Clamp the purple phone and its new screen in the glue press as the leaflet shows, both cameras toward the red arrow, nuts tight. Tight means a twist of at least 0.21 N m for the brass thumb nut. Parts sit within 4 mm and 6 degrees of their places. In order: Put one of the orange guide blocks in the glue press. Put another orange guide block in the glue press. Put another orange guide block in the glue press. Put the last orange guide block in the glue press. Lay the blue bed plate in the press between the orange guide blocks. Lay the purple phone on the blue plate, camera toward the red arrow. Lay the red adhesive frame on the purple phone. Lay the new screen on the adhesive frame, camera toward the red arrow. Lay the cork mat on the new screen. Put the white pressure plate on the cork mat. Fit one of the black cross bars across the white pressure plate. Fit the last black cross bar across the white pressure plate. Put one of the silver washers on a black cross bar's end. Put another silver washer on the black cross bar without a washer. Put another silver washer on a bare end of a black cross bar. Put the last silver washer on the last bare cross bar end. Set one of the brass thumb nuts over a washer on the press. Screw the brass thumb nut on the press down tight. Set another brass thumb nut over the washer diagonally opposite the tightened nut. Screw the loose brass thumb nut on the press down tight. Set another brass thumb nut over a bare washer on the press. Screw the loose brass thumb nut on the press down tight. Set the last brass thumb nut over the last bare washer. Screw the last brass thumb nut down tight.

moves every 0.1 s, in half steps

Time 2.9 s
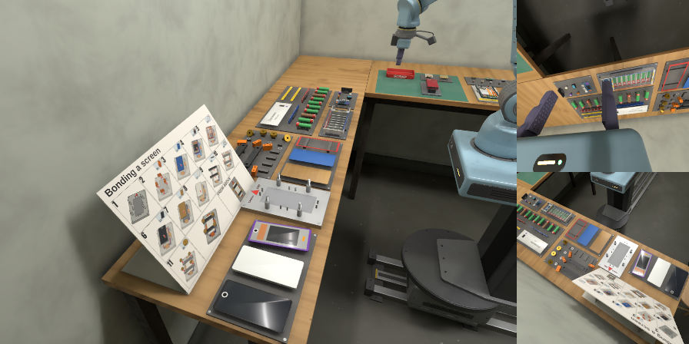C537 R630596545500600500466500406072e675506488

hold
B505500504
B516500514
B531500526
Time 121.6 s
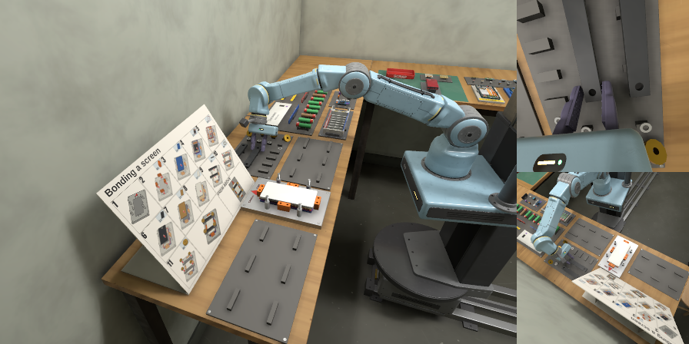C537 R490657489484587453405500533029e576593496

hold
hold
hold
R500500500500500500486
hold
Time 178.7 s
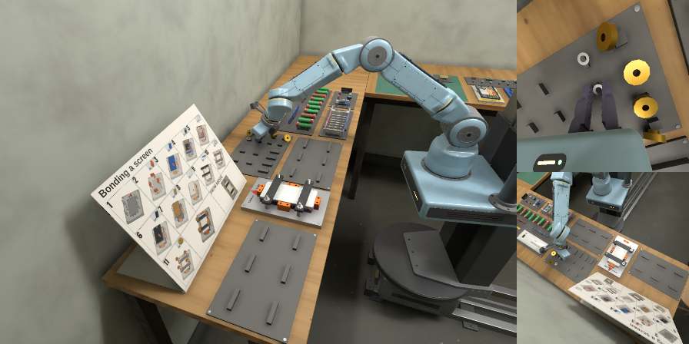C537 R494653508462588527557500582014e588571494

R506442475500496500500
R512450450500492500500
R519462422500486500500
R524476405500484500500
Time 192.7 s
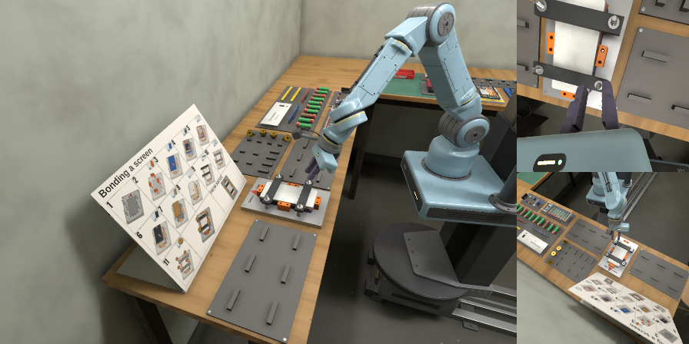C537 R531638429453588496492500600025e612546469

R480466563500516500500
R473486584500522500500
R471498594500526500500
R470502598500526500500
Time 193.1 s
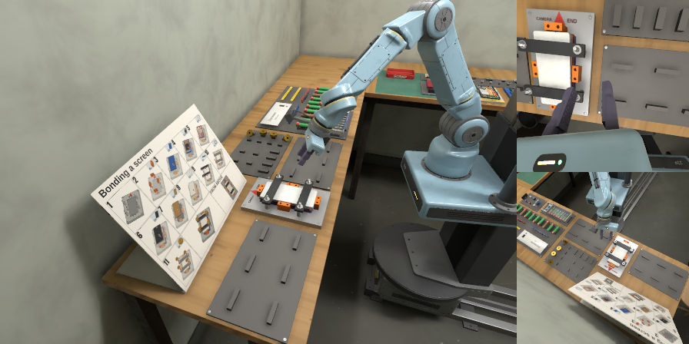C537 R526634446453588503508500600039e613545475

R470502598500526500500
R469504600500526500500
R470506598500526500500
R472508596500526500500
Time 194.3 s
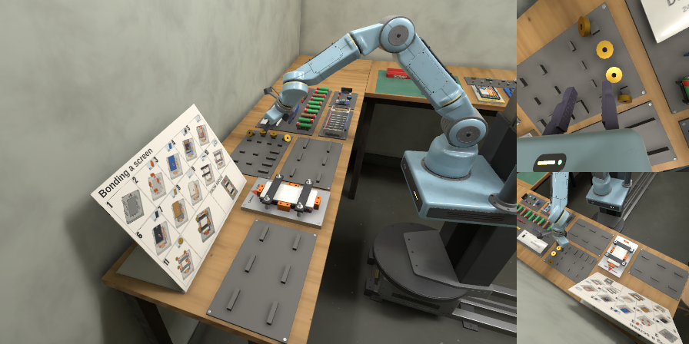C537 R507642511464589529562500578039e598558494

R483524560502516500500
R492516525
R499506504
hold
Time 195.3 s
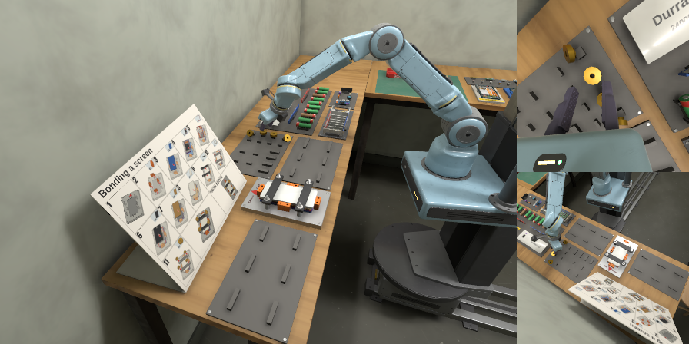C537 R503648519465588532568500574035e594563497

R485532513
R488522507
R492518506
R492516506
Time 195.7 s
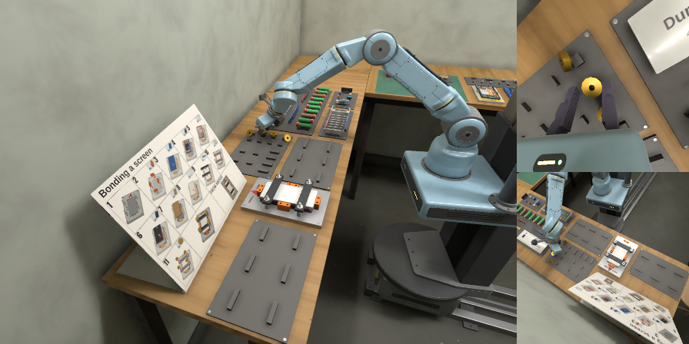C537 R501653521465588532568500574035e591568498

R495510503
hold
hold
R500498500500500500488
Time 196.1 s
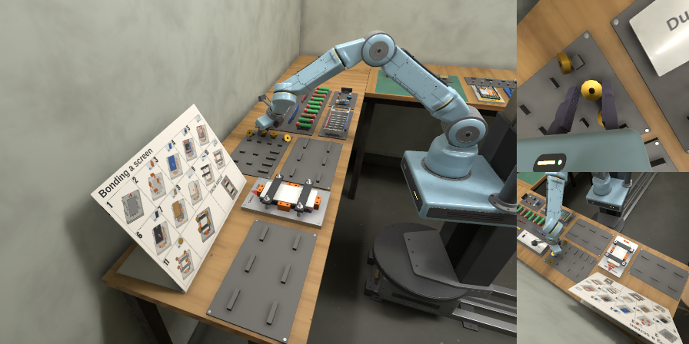C537 R500654521465588532568500574035e590569498

hold
hold
R500500500500500500493
hold
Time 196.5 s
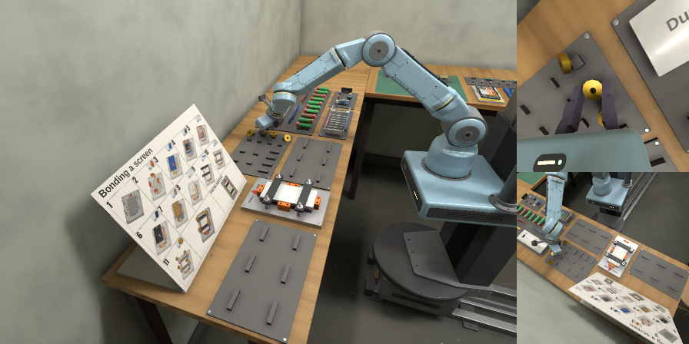C537 R500654521465588532568500574027e590569498

hold
R500476500
R501452494
R502444474500496500500
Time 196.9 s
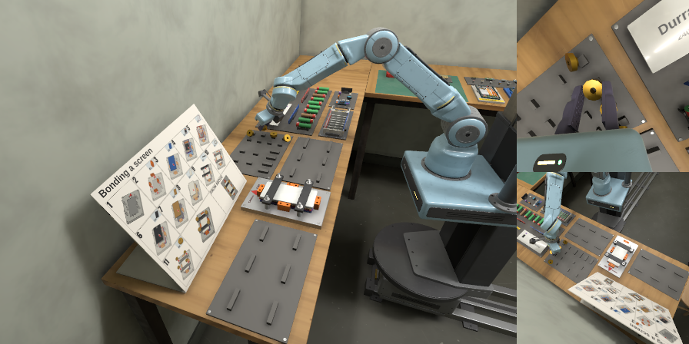C537 R501647520465588531567501574027e592566498

R503452447500492500500
R503466420500488500500
R504480402500486500500
R504488394500486500500
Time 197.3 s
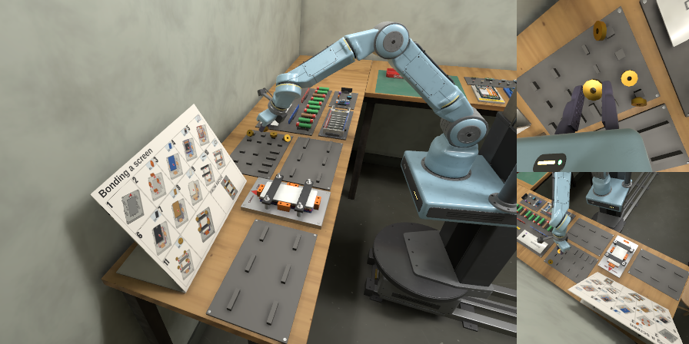C537 R501640502462588528560501580027e595561491

R506488392500486500500
R505490396500486500500
R503490396500486500500
R503490396500486500500
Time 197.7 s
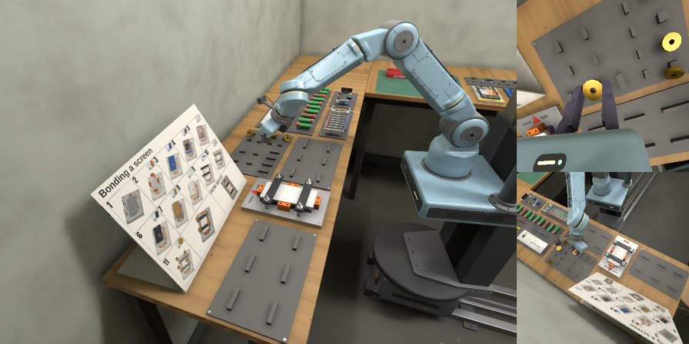C537 R502638481459588524552500585027e597558481

R505492396500486500500
R506494394498486500500
R504496394500486500500
R504496394500484500500
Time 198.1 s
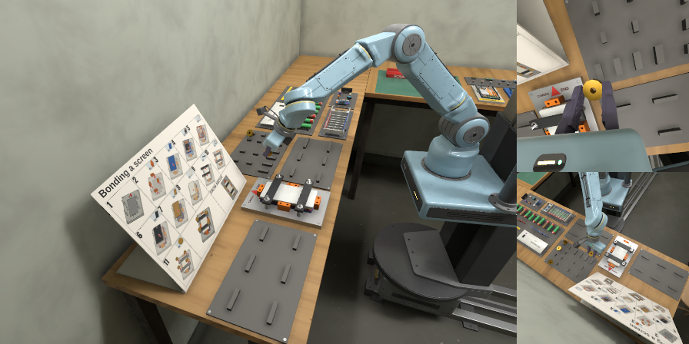C537 R503637455457588519541500591027e597559471

R504496394500484500500
R505498396500486500500
R504500394500486500500
R504500394500486500500
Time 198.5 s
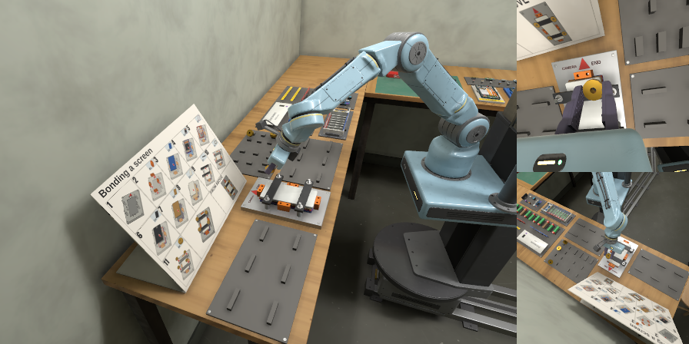C537 R504636431455588514531500595027e596562461

R505500396500486500500
R505508404500486500500
R504512418500488502500
R502514451
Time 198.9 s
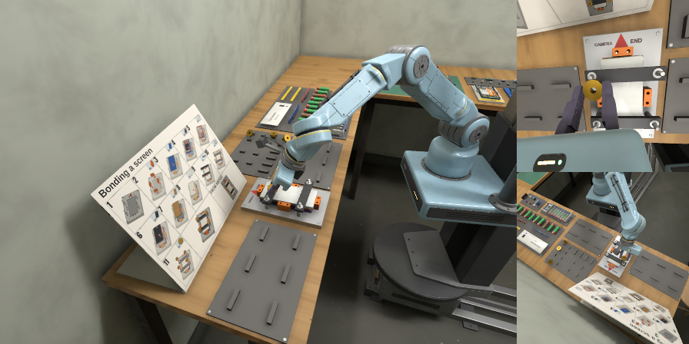C537 R505638411454588510522500598027e594567450

R499510485500498500500
hold
hold
hold
hold
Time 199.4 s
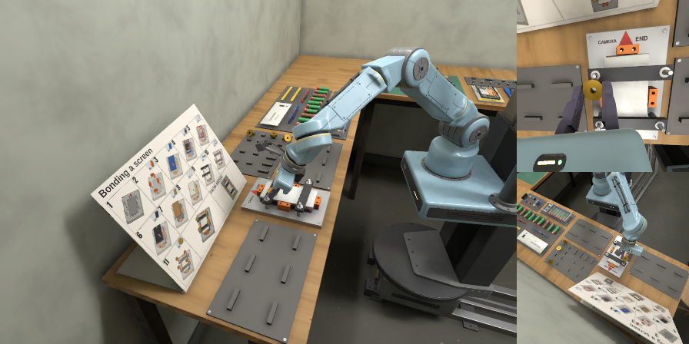C537 R505639411454588510521500598027e594568449

hold
R498500500
R496502501
R493502502
R491502502499500498500
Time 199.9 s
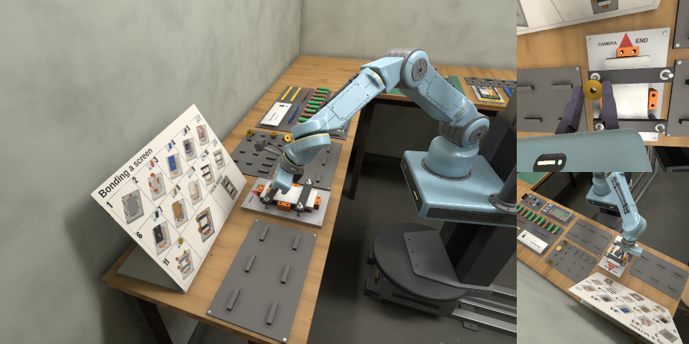C537 R504640411454588510521500598027e593569449

R491502502
R491502502
R491502502
R491504502500500498500
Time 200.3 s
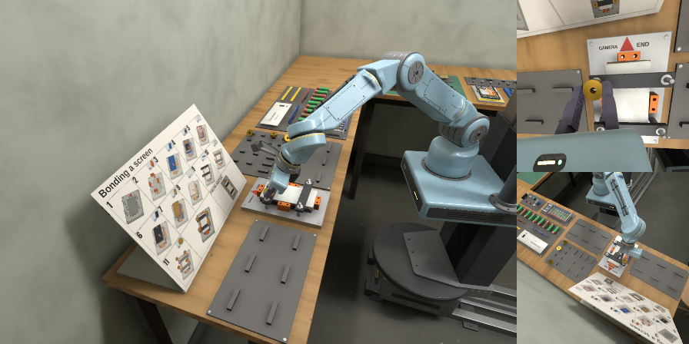C537 R502640412455589509521500598027e591571450

R494504500
R498504500
R500508500
R500510500
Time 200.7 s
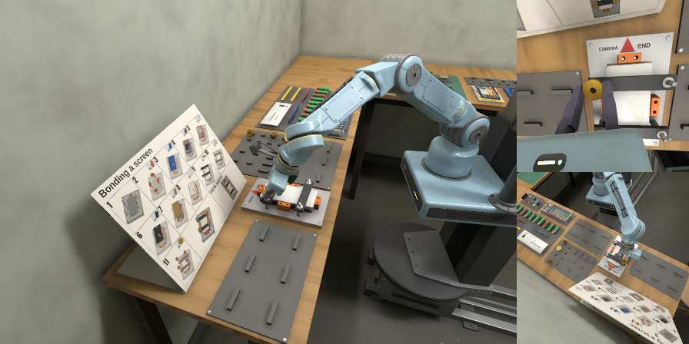C537 R501642412455589510521500598027e590572449

R500510500
R500510500
R500506500
hold
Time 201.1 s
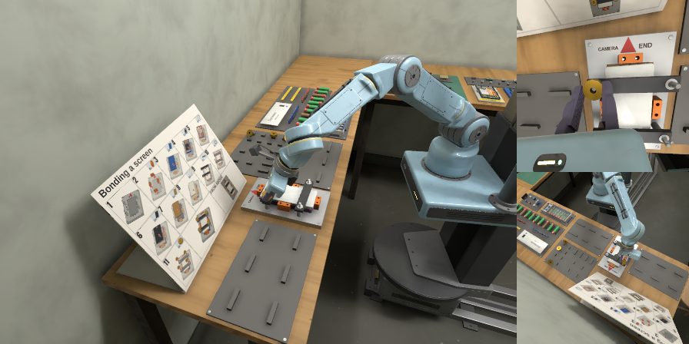C537 R501643412455589510522500598027e590573449

hold
R502502500500500500511
hold
R501502502
R501496504
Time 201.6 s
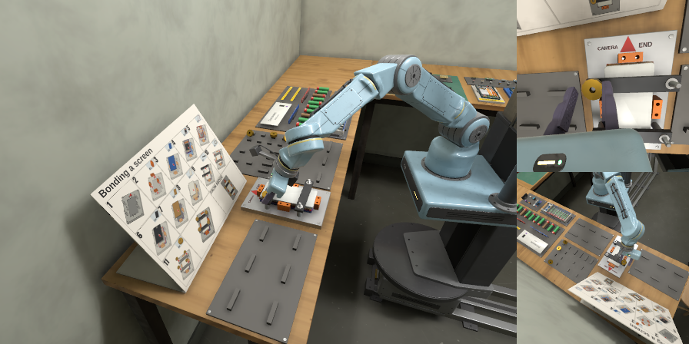C537 R501644412455589510521500598038e590573449

R501484504
R500474500
R496480493
R491494485
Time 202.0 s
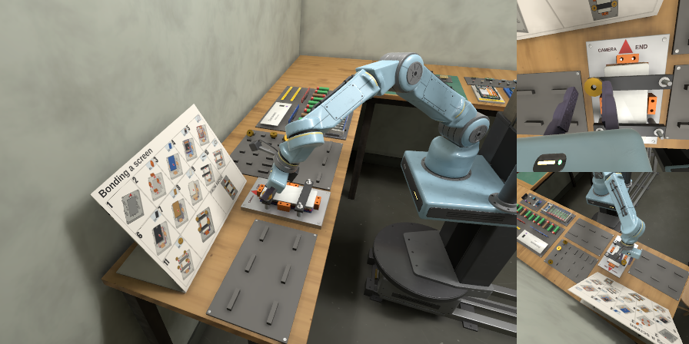C537 R501639412455589510522500598038e591572450

R495504488
R499506498
R500504502
hold
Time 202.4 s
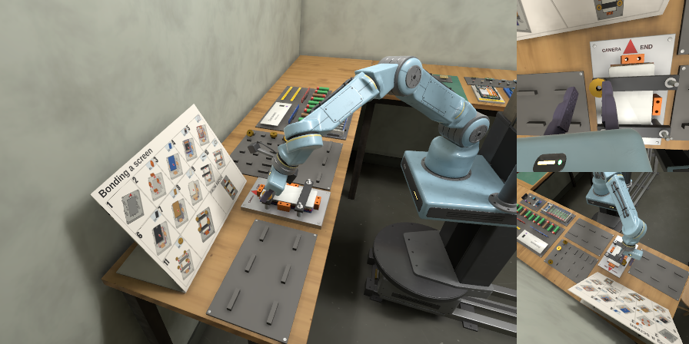C537 R500640411455589510522500598038e590574448

hold
hold
R505502495
R514504487
R512506478
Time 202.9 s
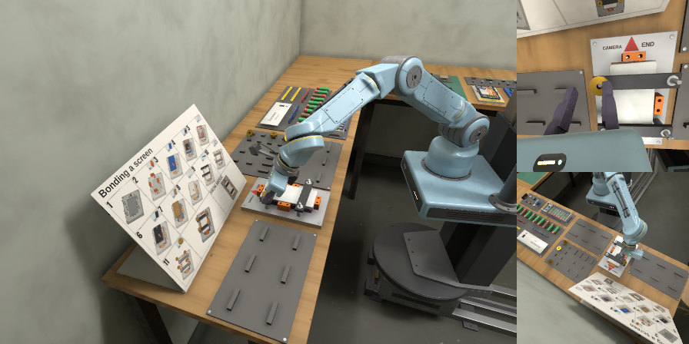C537 R501641410455589510521500598038e591573448

R498508468
R480512472
R468512488
R471510509
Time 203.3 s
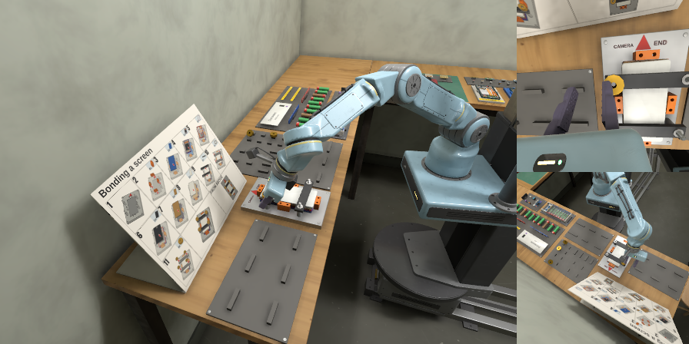C537 R499641405455589510522500598038e589578444

R481510528
R497510536
R519510533
R530508514
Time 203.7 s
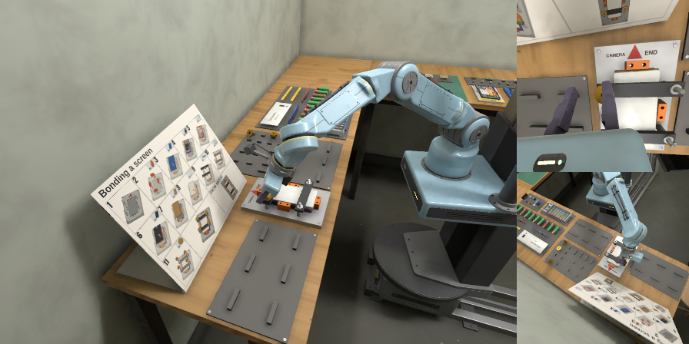C537 R498641411455589509521501598038e589575448

R529510491
R516510475
R498508465
R481510470
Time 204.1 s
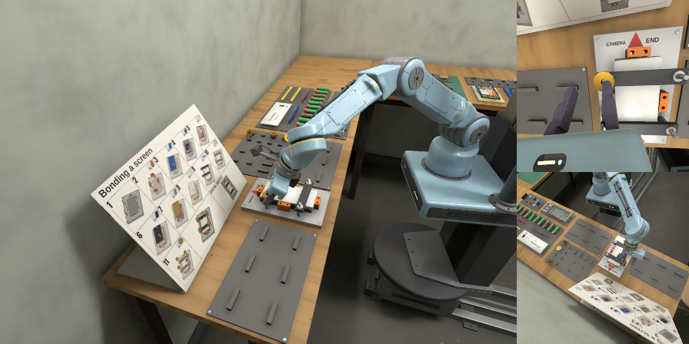C537 R502641408455589510522500598038e590575446

R468510488
R471510509
R481508528
R500510535
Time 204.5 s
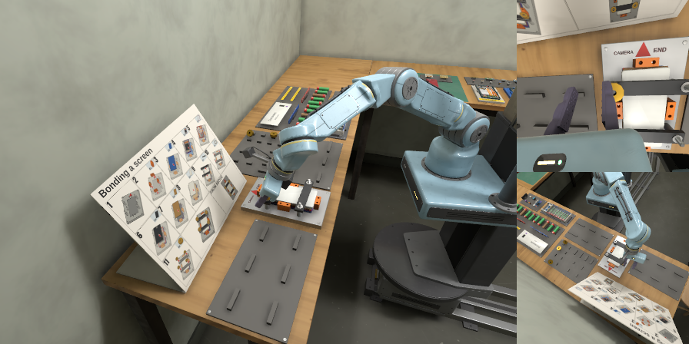C537 R497641407455589509521500598038e588579445

R519510531
R530510514
R529510491
R516510475
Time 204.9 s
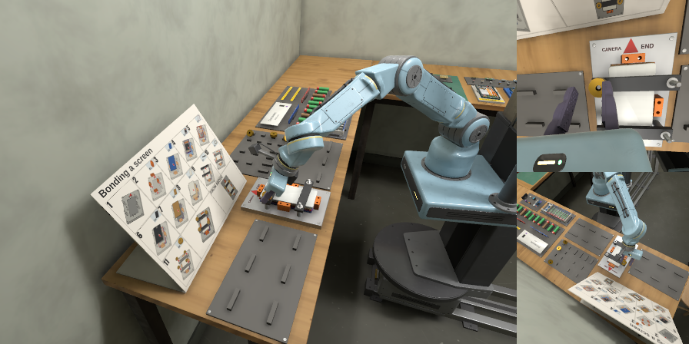C537 R501641410455589510522500598038e591573448

R498510465
R481510470
R467510490
R469510509
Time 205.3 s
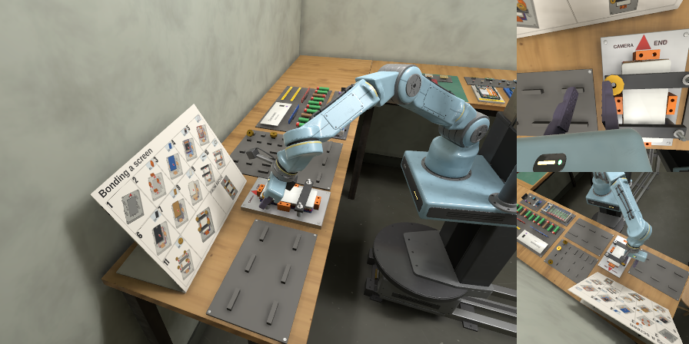C537 R499641405455589510522500598038e589579444

R481508528
R500508535
R519510531
R530510512
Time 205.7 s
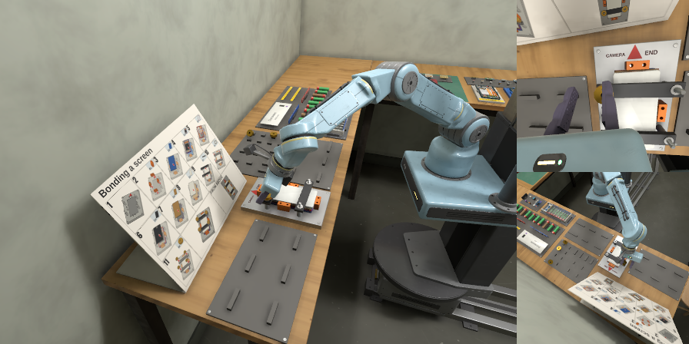C537 R498641411455589509521501598038e589576448

R529510491
R516510475
R498510465
R481510470
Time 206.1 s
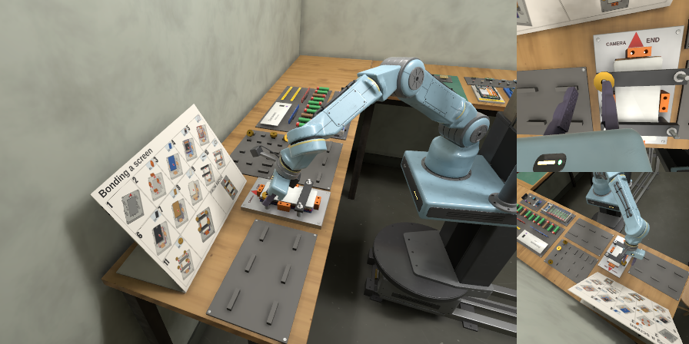C537 R501642407455589510522500598038e590575445

R468510488
R471510509
R481508526
R500508535
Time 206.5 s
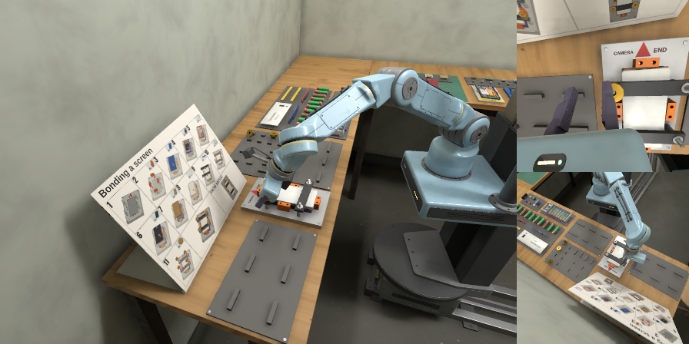C537 R497642407455589509521500598038e588579445

R519508531
R530508514
R529510491
R516510475
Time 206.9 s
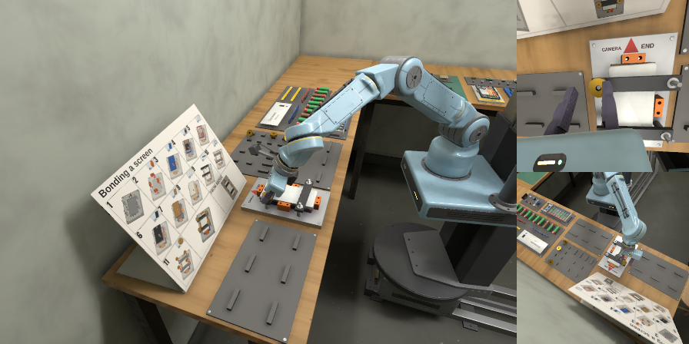C537 R501642410455589510522500598038e591573448

R498508465
R481510470
R468508488
R471508507
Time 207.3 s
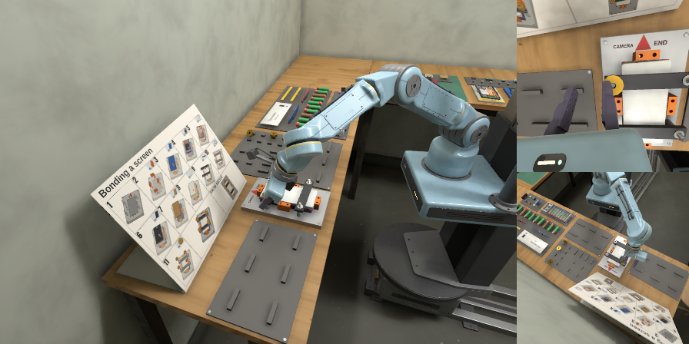C537 R498642405455589510522500598038e589579444

R486508525
R495508528
R497508520
R498508508
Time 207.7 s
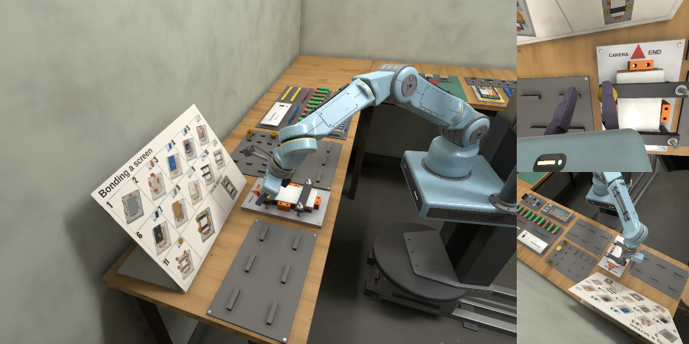C537 R497642409455589509521501598038e588578446

hold
hold
hold
R506508510
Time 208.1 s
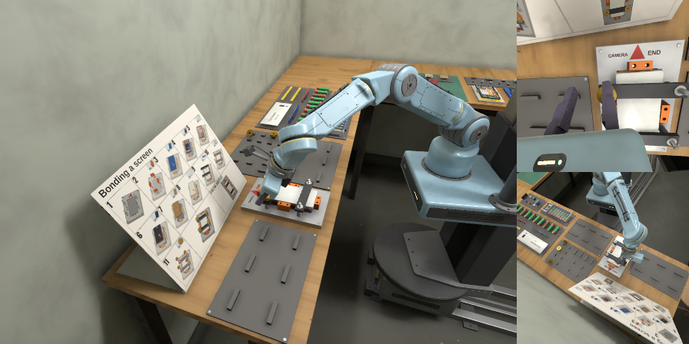C537 R497642409455589509521501598038e588578446

R516510520
R525510514
R526510496
R516510477
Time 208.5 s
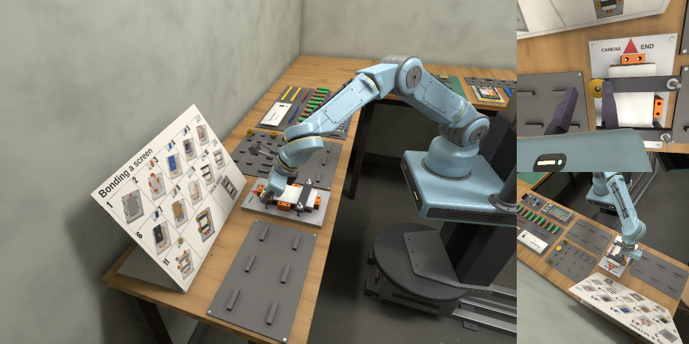C537 R501642411455589509522501598038e591573448

R498510465
R481510470500500498500
R468510488
R469508509
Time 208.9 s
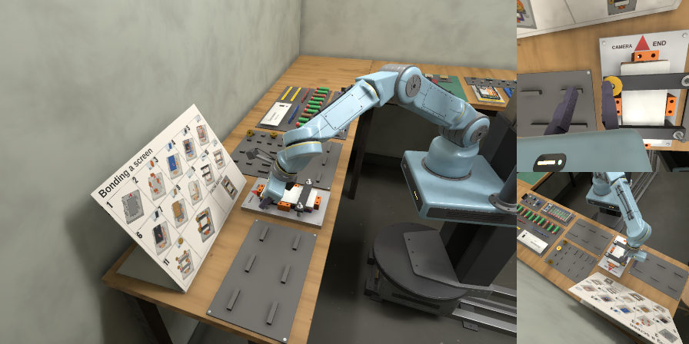C537 R498642406456589510522500598038e589579444

R481508526
R500508535
R519508531
R530508514
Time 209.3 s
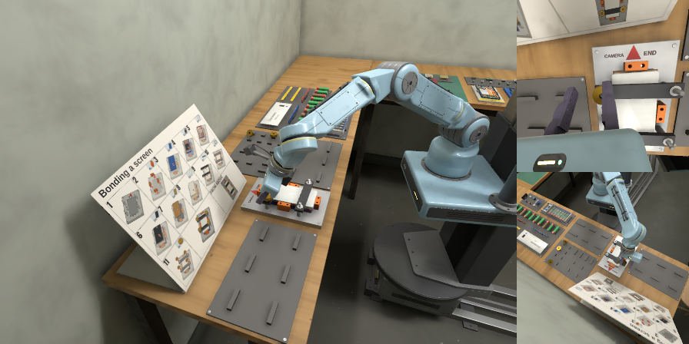C537 R497642411455589510522500598038e589576448

R529510491
R517510473
R499510463
R481510470
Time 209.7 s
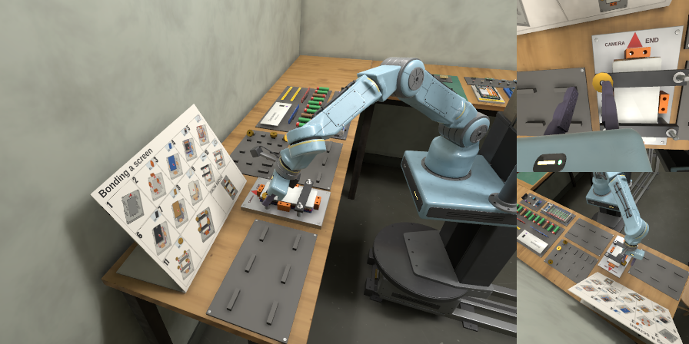C537 R501642407455589510522500598038e590575445

R468510488
R469508509
R481508526
R500508533
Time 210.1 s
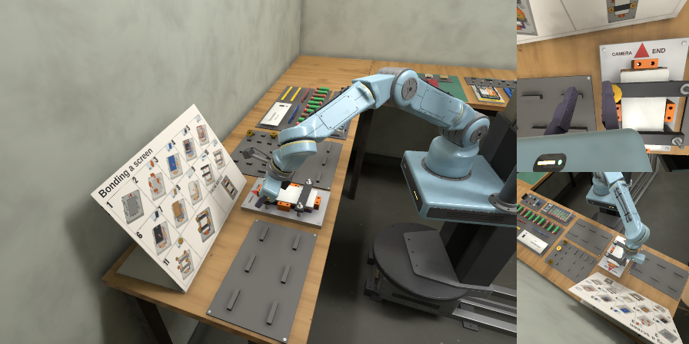C537 R496642408455589510522500598038e588579445

R517508531
R527510515
R531510493
R521510474
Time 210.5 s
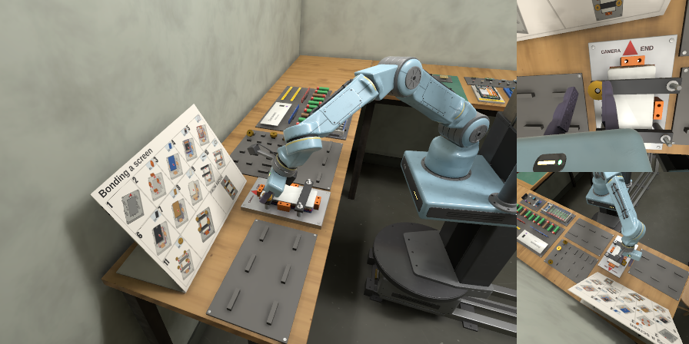C537 R501642411455589510522500598038e590573448

R501508463
R483510467
R469510484
R469510507
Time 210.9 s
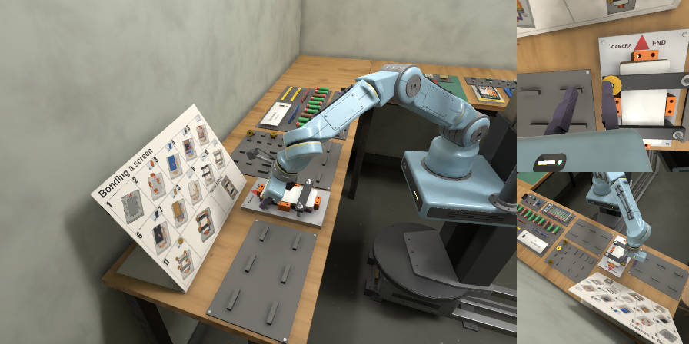C537 R499642406456589510522500598038e589579444

R479510528
R496510534
R513510532
R519510521
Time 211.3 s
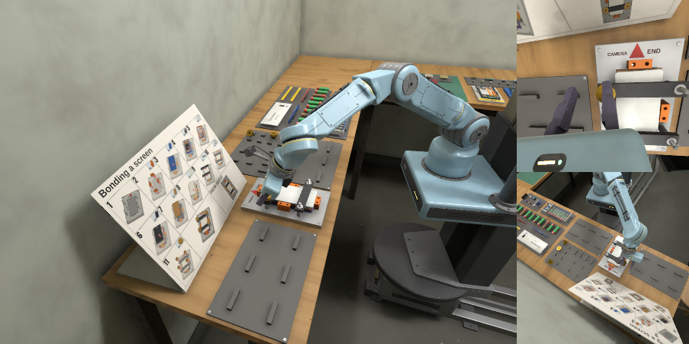C537 R498642410455589509521501598038e589576447

hold
hold
hold
hold
R503500505
